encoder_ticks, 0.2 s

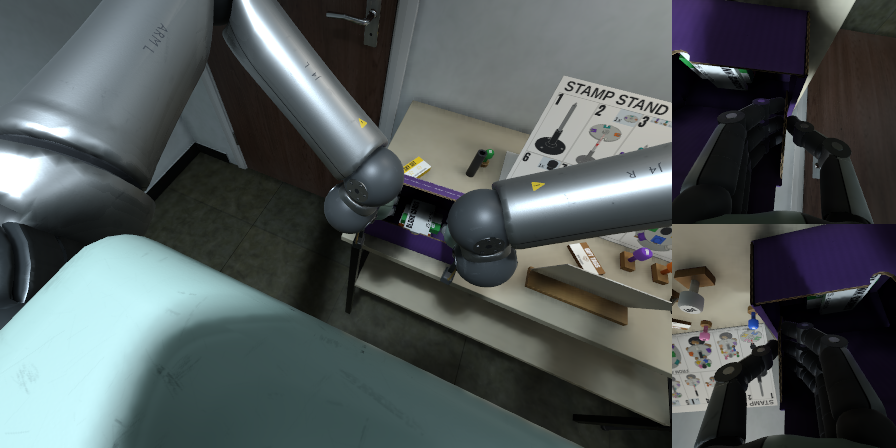R joints 102 9 -126 125 -77 -50 125, 513 -82 125, 71 -1 -71, 5 100 3, 0, tips 0 -12 145, 23 5 146, 0 4 147, -23 4 146. L joints 102 17 -127 129 -72 -54 116, 510 110 125, 70 -1 -71, -3 100 -5, 0, tips 0 9 145, 23 -7 146, 0 -7 146, -23 -6 146. Torso joints 755. Base. Head 25 60. Camera 116 28 665, 45 21 -87, 42 -91 0
3213,2153,611,3473,1172,1484,3467,0,0,-12,145,23,5,146,0,4,147,-23,4,146,3211,2245,604,3514,1224,1438,3370,0,0,9,145,23,-7,146,0,-7,146,-23,-6,146,755,0,0,2048,2333,2728

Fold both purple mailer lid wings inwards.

3214,2150,612,3470,1170,1488,3465,0,0,-2,140,23,1,145,0,-2,144,-23,1,145,3211,2245,604,3513,1224,1440,3369,0,0,13,144,23,-10,146,0,-10,146,-23,-9,146,755,0,0,2048,2333,2728
